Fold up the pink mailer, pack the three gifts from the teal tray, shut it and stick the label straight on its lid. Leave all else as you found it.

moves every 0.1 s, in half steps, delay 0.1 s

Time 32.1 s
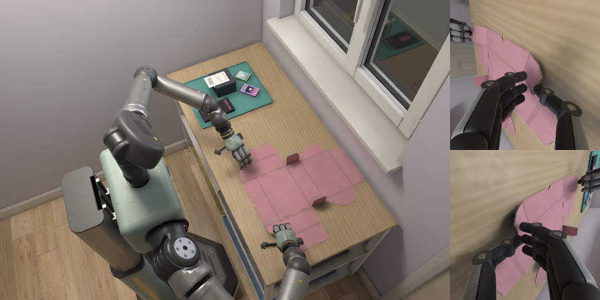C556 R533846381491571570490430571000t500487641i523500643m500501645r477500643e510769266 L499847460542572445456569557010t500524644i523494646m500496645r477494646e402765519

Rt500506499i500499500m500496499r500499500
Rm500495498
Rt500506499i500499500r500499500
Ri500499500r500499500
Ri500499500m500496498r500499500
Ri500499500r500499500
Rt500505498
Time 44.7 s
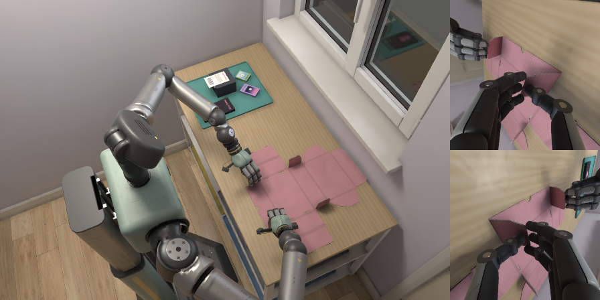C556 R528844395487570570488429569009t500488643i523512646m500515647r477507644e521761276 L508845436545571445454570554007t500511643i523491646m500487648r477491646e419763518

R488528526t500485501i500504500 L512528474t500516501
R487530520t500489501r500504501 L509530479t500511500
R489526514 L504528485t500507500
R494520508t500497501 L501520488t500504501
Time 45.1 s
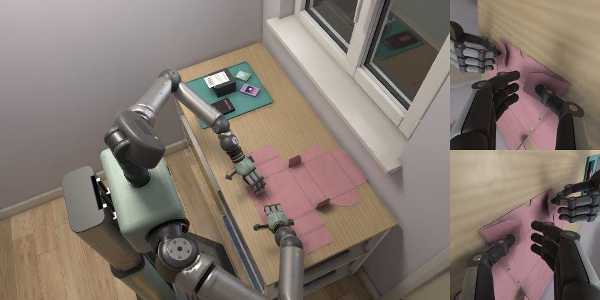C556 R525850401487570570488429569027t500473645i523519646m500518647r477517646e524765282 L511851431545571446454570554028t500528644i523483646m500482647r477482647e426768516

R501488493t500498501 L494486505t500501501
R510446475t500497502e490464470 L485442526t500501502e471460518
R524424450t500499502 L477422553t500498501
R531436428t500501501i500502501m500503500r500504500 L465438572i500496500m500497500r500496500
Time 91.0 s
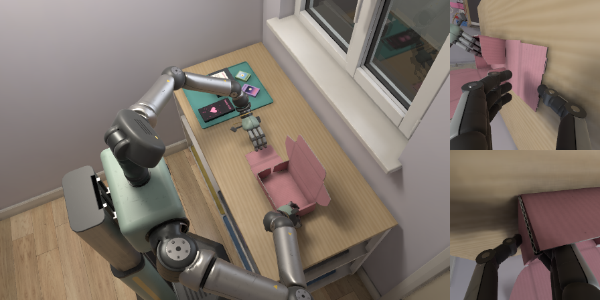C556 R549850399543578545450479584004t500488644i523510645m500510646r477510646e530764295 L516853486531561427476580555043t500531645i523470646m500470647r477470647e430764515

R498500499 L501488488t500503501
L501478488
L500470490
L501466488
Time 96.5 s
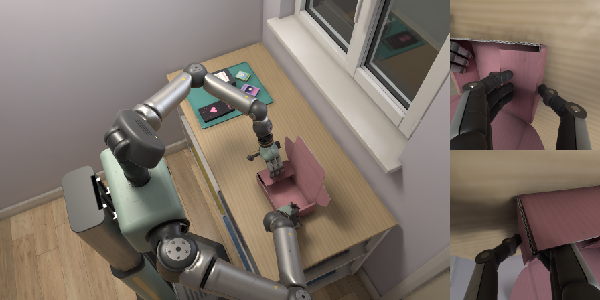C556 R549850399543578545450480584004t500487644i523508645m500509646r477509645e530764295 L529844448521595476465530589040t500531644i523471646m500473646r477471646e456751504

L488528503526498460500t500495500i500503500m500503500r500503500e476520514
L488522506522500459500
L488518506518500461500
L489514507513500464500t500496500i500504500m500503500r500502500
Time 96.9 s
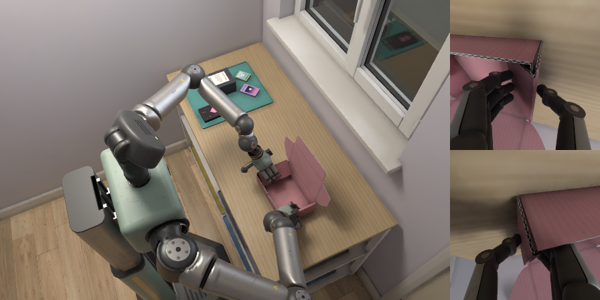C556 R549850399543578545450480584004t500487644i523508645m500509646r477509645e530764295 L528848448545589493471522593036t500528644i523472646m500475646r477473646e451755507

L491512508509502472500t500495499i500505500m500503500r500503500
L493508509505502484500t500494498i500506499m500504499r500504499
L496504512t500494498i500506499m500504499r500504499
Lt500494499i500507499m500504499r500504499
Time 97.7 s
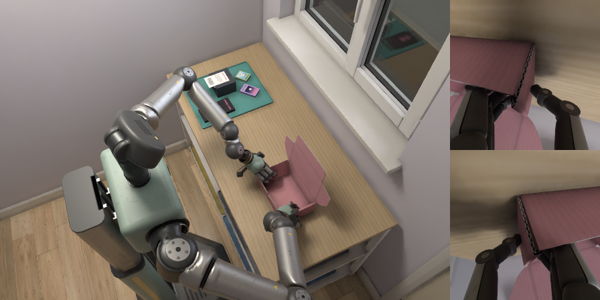C556 R549850399543578545450479584004t500487644i523509645m500509646r477509645e530764295 L527851450562578498476521595021t500518642i523474647m500479646r477481646e443761511

Lt500494498i500511497m500507498r500504499
Lt500493498i500512497m500508498r500504499
Lt500492497m500509497
Lt500491497i500512497m500509498r500503499
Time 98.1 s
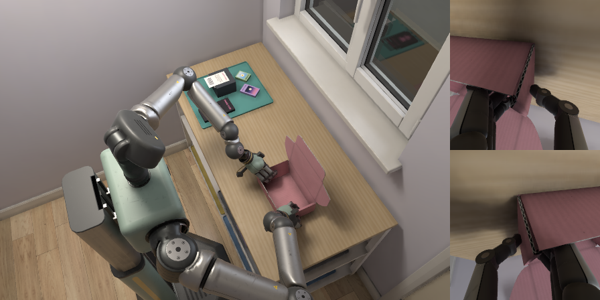C556 R549850399543578545450479584004t500487644i523509645m500509646r477509645e530764295 L527851450562578498476521595018t500516642i523476647m500481646r477485645e443761511

Lt500490496i500512497m500510497r500503499
Lt500490496i500513497r500504499
Rt500511496i500493497m500495498r500489495 L498500503t500489496m500511497
Rt500503499i500498499m500499499r500497499 Lt500488496i500513497r500505499
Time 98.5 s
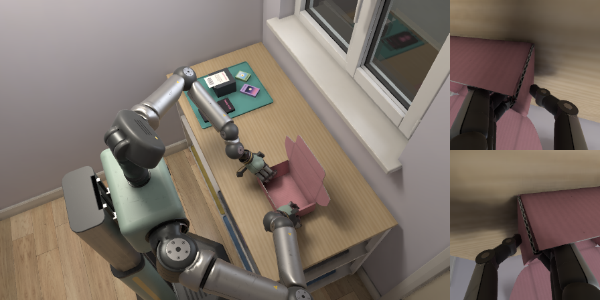C556 R549850399543578545450479584004t500487644i523509645m500509646r477509645e530764295 L527851450562578498476521595016t500515642i523477647m500482646r477486645e443761511

Rt500499500i500501500m500501500r500501500 Lt500487495i500514496m500511497
Lt500486494i500514496m500512496r500506498
Rt500499500
Rt500499500i500500499m500501500r500500499 Lt500484493i500515495m500514495r500507497
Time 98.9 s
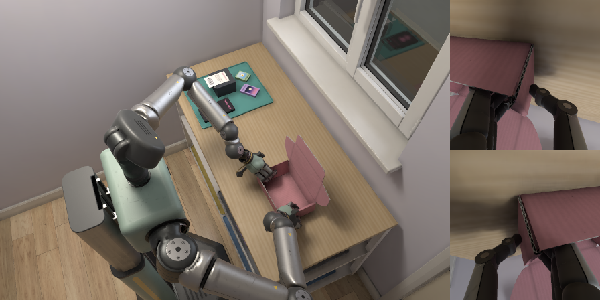C556 R549850399543578545450479584007t500486644i523511645m500511647r477511646e530764295 L526851450562578498476521595014t500515643i523478647m500483646r477487645e443761511

Rt500496500i500503500m500504500r500503500
Rt500491500i500509500m500511499r500509500
Ri500511501r500511500
Rt500495500i500511501m500507500r500508500
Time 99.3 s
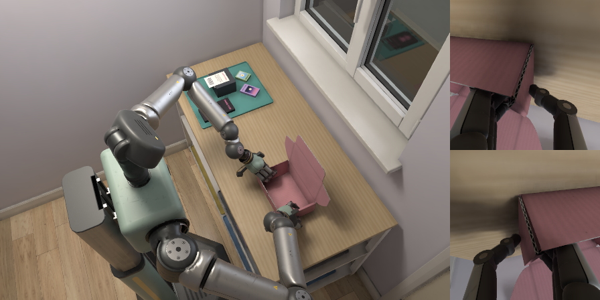C556 R549851399543578545450479584014t500483644i523514645m500514647r477514646e530764295 L526851451562579499476521595013t500514642i523479647m500483646r477487645e442761511

Ri500504501r500503500
Ri500500501r500500501
R499486502500502503500t500501500m500498500
R503450502496512512500t500504500i500495500m500496500r500496500
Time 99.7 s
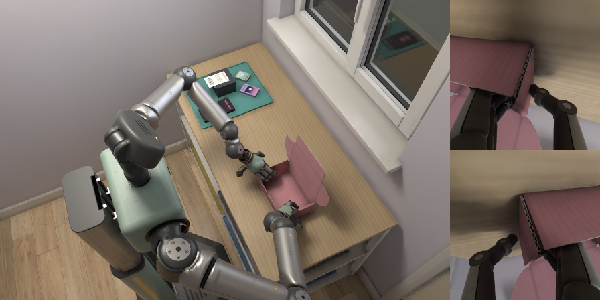C556 R549851399543578545450479584026t500478644i523522646m500521646r477521646e530764295 L526851451562579499476521595013t500514642i523480647m500484646r477487645e442761511

R509416502490516523500t500501500i500499500m500499500r500499500e523444538
R513400503489508534500t500507498i500496499m500497499r500496499e521426532
R509406507491500541500t500501500i500498500m500499500r500499500e514432524
R498424529501492541500t500502500m500498500r500499500
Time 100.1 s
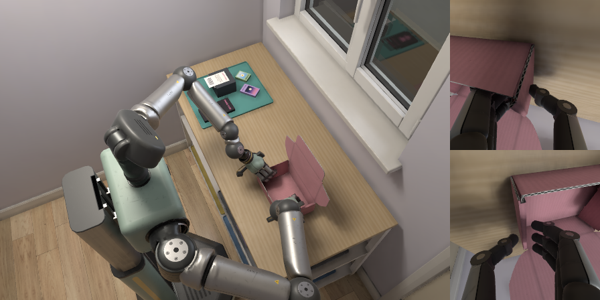C556 R551834400529588538460475588020t500481644i523519646m500518646r477519646e534751301 L526851451562579499476521595013t500514642i523480647m500484646r477487645e442761511

R486450555510488536500t500498501i500501500m500501500r500501500 L498498499
R478474581519488527500t500500501i500499500m500500501r500500501
R470490601524488521500t500505498i500497499m500497499r500497499
R468498604525488520500t500500501i500499500m500499500r500499500
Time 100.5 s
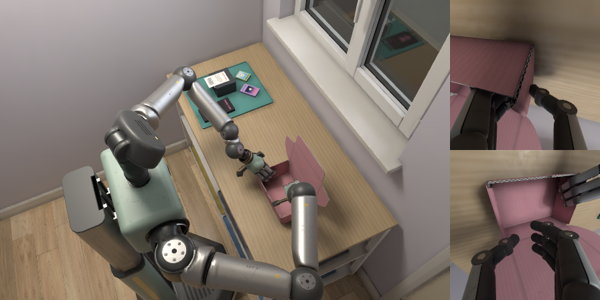C556 R548825411506589545461460583020t500481644i523518646m500518646r477519646e535750306 L526851451562579499476520595013t500514642i523480647m500484646r477487645e442761511

R466500606527488521500t500503500i500499500m500498500r500498500e505534552
R469502605528488519500t500498501m500500501e503536555
R469506605528488519500e499544560
R470510604528488519500e496548568
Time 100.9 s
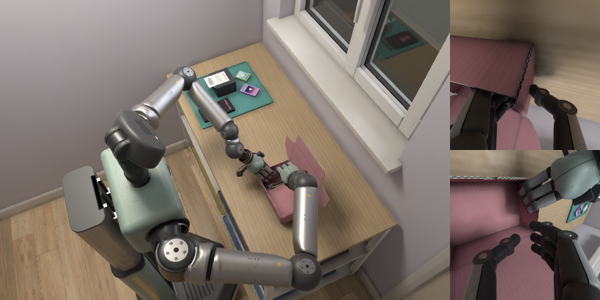C556 R540825435488578561462439570016t500483645i523517646m500517647r477517646e536757317 L526851451562579499476521595013t500514642i523480647m500484646r477487645e442761511

R472512602528488519500
R474514596527490518500i500501500r500501500
R477522578522492514500
R486534545514494508500
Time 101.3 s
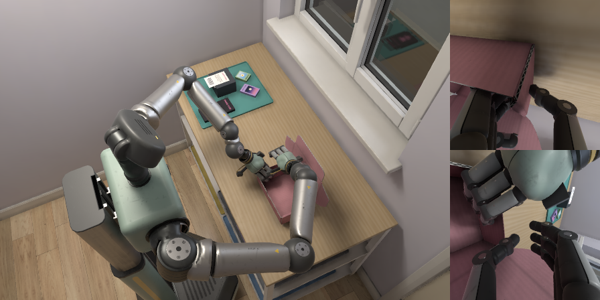C556 R534827457471562573467422553017t500482645i523516646m500517647r477516647e535768332 L526851451562579499476521595013t500514642i523480647m500484646r477487645e442761511

R492540517
R497534500
R499526494
R501526493
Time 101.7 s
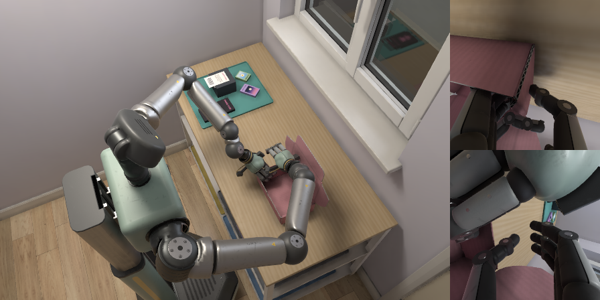C556 R532834464467556576468417547016t500483644i523517646m500517647r477517647e532774338 L526851451562579499476521595013t500514643i523480647m500484646r477487645e442761511

R499530494
Rt500492502
Rt500488504
R498524496t500485505
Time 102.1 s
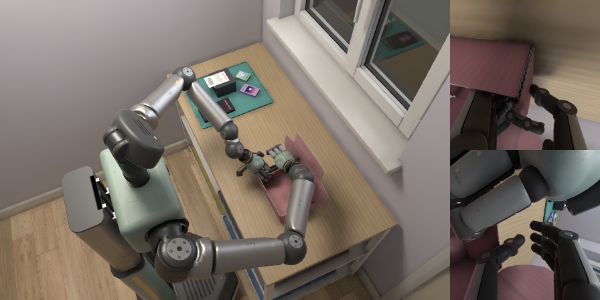C556 R533835464468556576467418547008t500491642i523517646m500517647r477517647e532774339 L526851451562579499476520595012t500515643i523482646m500485646r477488644e442761511

Rt500483505
R499526494t500481505
R499536494t500479505 Lt500483492i500511497r500505499
R499544492t500477505
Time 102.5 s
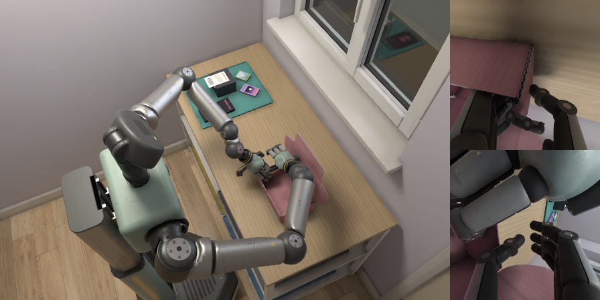C556 R533835464468557576467418547009t500491642i523517646m500517647r477517647e532774339 L526851451562579499476520595012t500515643i523482646m500485646r477488644e442761511

Rt500475506
R499540492t500473506 Lt500482492m500511496r500505499
R498524496t500471506 Lt500482492i500504499r500506498
R497508500t500470505 Li500506498m500507498
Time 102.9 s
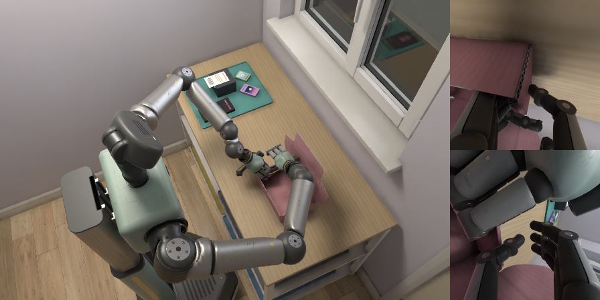C556 R533836463469558576467419548010t500489643i523517646m500517647r477517647e532774339 L526851452562579499476520595005t500513642i523490644m500490644r477490644e442761511

R496508502t500473504 Lr500507497
Li500508497m500509497r500508497
Rt500484501
Rt500487501
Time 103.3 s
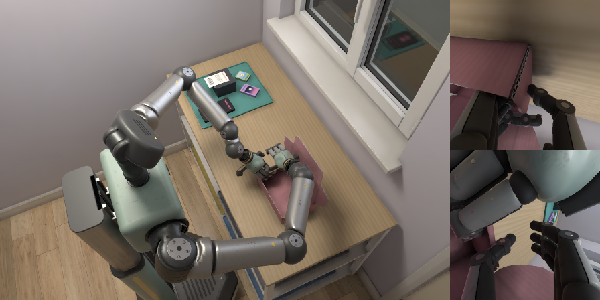C556 R532834464468557576468418548026t500473647i523517646m500517647r477517647e532774339 L526851451562579499476520595004t500512642i523490645m500490646r477489645e443761511

Rt500489501
Rt500491501
R502526494t500492501
R502538491t500493501
R502548491t500493501
R502554491t500492501
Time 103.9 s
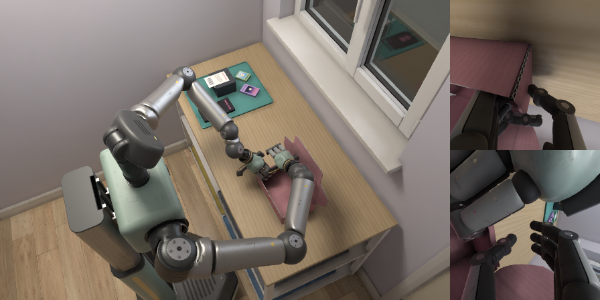C556 R533835463468557576467418548019t500480645i523517646m500517647r477517647e532774339 L526851451562579499476520595004t500512642i523490645m500490646r477490645e443761511

R501554493
R498550496t500484504
Rt500480505
Rt500477506
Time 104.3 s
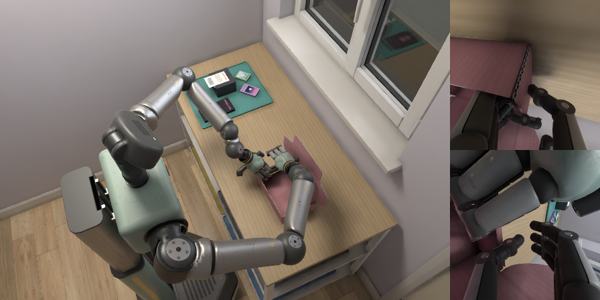C556 R533837463469558575467419548009t500490642i523517646m500517647r477517647e532775339 L526851452562579499476520595004t500512642i523490645m500490646r477490645e443761511

Rt500474506
R497546498t500472506 Lt500486493i500506497m500507497r500506497
R498554496t500470506 Lt500488495i500505498m500505498r500505498
R498558493t500468506 Lt500490496i500504498m500504498r500504498
R502502501500500500500i500499500r500499500 L502502501500500500500
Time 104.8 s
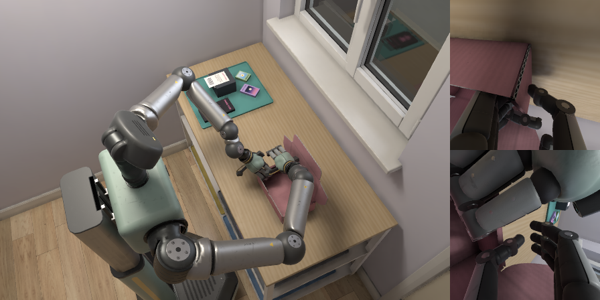C556 R533837463469558575466419548009t500490642i523517646m500517647r477517647e532775339 L526851452562579499476520595005t500512643i523489645m500490646r477490645e442761511

R503502502t500466506
Rt500471504 Lt500489496i500505498m500506498r500506498
Rt500479502r500499500 Lt500490496i500506498
Rt500483502
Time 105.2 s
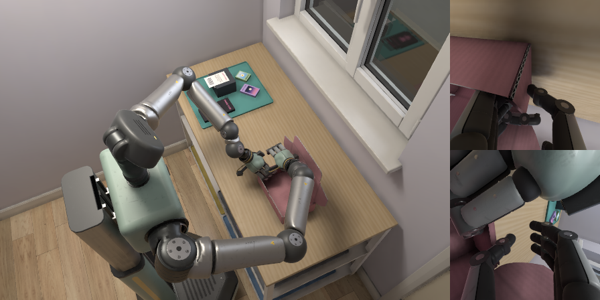C556 R533835464470559575466420550026t500474647i523517646m500517647r477517647e532773340 L526851452562579499475520595005t500511643i523488645m500488646r477488646e442761511

Rt500486501
R502532491t500490501i500501500r500501500 Lt500488495i500508497m500508497r500509497
R500560487505500506500t500492501 L500500500t500484492i500510496m500511496r500511495
R498578483507500511500t500492501 L500500497
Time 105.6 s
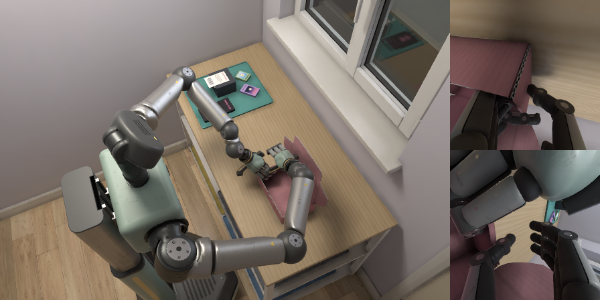C556 R533835464470558575466420548023t500476646i523517646m500517647r477516647e532774339 L526851452562579499475520595005t500511643i523489645m500489646r477489646e442761511

Rt500486502 L499502494498502499500t500483492i500510496r500510496
R503502502500500500500t500479505i500499500r500499500 L502502501500500500500
R499498507t500473506
Rt500477504 Lr500511496
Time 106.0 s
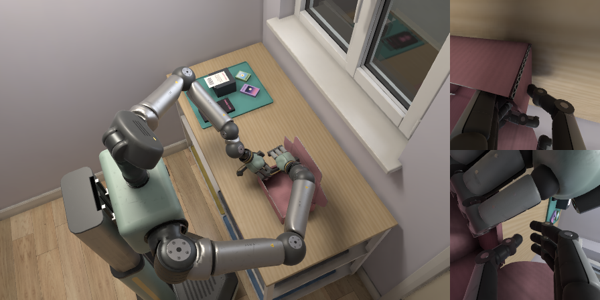C556 R535835464470558576466419548019t500480646i523517646m500517647r477517647e532775339 L527851452561579499475520595004t500511643i523489645m500489646r477489646e442761511

hold
Rt500486502
R496514492502500504500t500487502i500501501r500501500
R489498489501500508500t500488501i500501500
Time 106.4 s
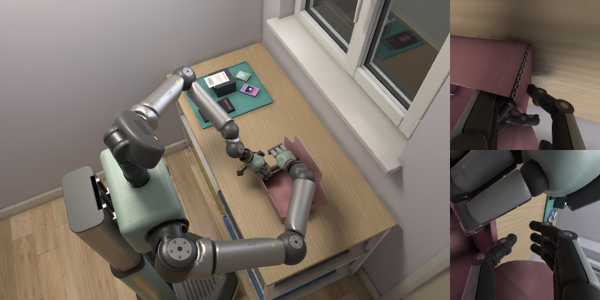C556 R535835464470557577466418547022t500477646i523516646m500517647r477516647e532775339 L527851452561579499475520595004t500511643i523489645m500489646r477489646e442761511

R485482473497498510500t500487501i500503500m500503500r500503500
R504476430483500502500t500487500i500506500m500506500r500506500
R528474392471504492500t500496499r500506500
R541480375464506487500t500501499e521430437 Li500510496r500513495
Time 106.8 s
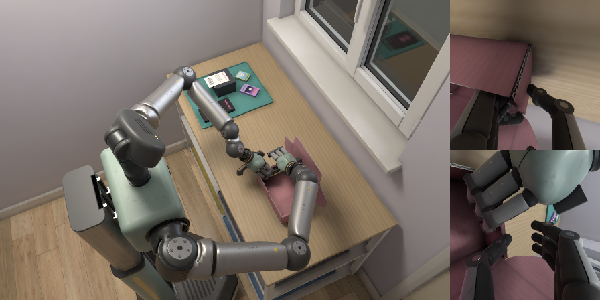C556 R535831454469563571468422554037t500466647i523520647m500520647r477520647e533772333 L527851452561579499475520595004t500510643i523489645m500489646r477488646e442761511

R540486377463504486500t500509498
R541494375460504487500t500510499
R541502375459504488500t500508499
R540504377460504487500
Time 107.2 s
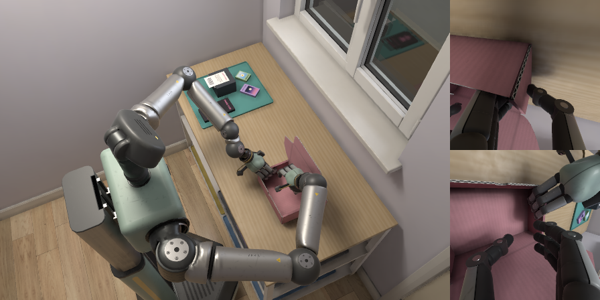C556 R544830427478582552464444574033t500472646i523523647m500522647r477523647e536759320 L527851452561579499475520595004t500511643i523489645m500489646r477489646e442760511

R540506377460504487500e502452478
R540506377460506487500e499452482
R537504390463504489500e501456493
R523502432476502492500e503472500
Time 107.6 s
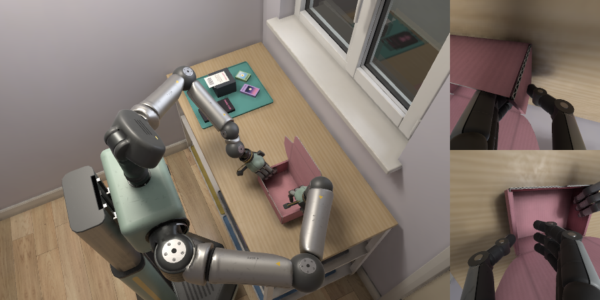C556 R554832398489596524462473589030t500475645i523523647m500523647r477523647e537747313 L527851452561579500475520595004t500511643i523489645m500489646r477489646e442761511

Re504488505
hold
hold
R498498499
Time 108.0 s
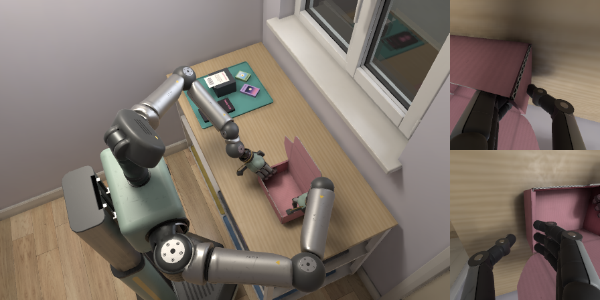C556 R555832395491597521462477590030t500475645i523523647m500523647r477523647e537745313 L527851452561579500475520595004t500511643i523489645m500489646r477489646e442760511

hold
B500503498
B499512493
B498524485
B497536478
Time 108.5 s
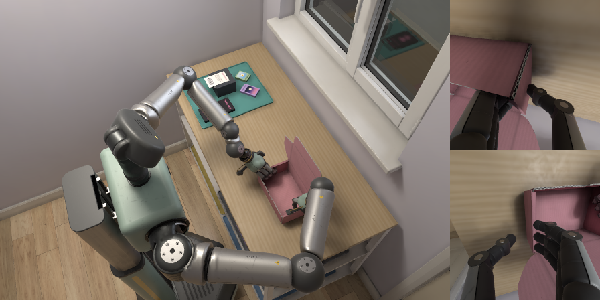C556 R555832394491597521463477590030t500475645i523523647m500523647r477523647e535745313 L527851452561579499476520595004t500511643i523489645m500489646r477489646e442760513

B496546473
B495554468
B495559465
B495562462
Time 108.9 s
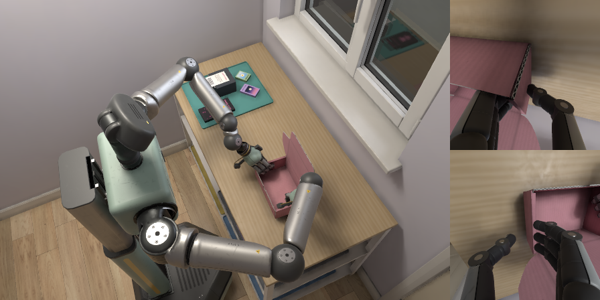C556 R547832401493597521470478593030t500475645i523523647m500523647r477523647e521745321 L524851460561579494484520597004t500511643i523489645m500489646r477489646e445760527

B496565461
Lt500484492r500513494 B496563462
B496561463
B496555466
